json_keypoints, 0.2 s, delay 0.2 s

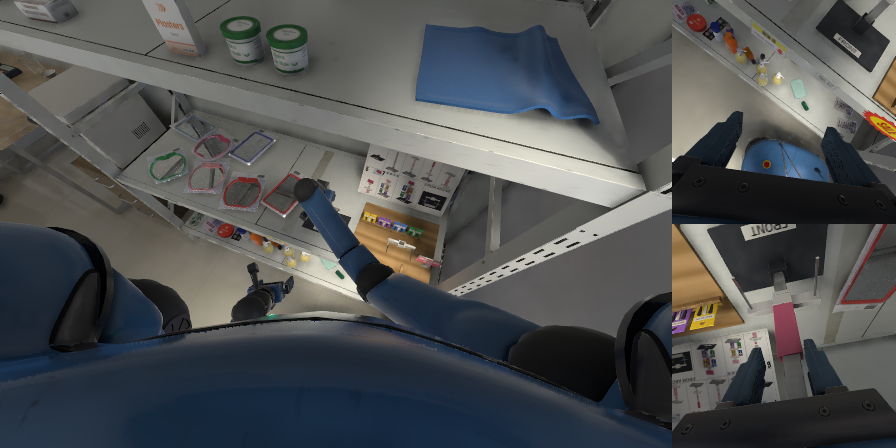R 603 98 1004, 55 -16 -82, 28 96 1, 47. L 263 229 948, 53 4 -85, 20 -98 8, 94. Base. Camera 95 7 1709, 48 5 -88, 11 -99 0
{"right": {"points": [536.0, 117.3, 1102.3, 593.1, 66.3, 1004.0, 612.0, 130.7, 1004.4]}, "left": {"points": [200.1, 224.1, 1050.0, 274.3, 172.8, 952.5, 251.9, 284.2, 943.5]}, "base": [0.0, 0.0, 0.000]}

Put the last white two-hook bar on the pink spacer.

{"right": {"points": [499.6, 49.0, 1078.5, 528.6, 4.5, 965.8, 563.8, 61.2, 972.4]}, "left": {"points": [199.8, 223.7, 1050.1, 274.0, 172.5, 952.5, 251.6, 284.0, 943.6]}, "base": [-0.2, 0.1, 0.000]}
